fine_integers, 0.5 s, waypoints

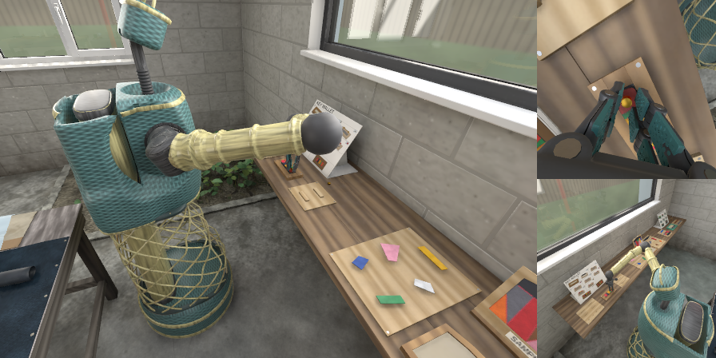R 625 -139 53, 0 0 -100, -65 76 0, 19. Base. Camera 32 -1070 733, 36 74 -57, 90 -44 1
62533,-13880,5285,-10808,29467,54,1943,0,0,0

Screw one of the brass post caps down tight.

62499,-13830,5256,-10833,29458,63,47,-8,0,1
